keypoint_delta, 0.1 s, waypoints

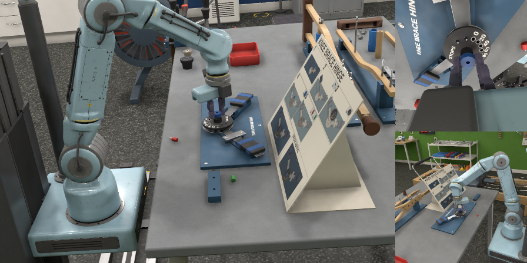R 6 666 1370, 0 100 0, -86 0 -52, 23. Base. Camera 1527, -4 47 88, 100 9 0

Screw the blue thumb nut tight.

R503500494495500480502500519 B500500500
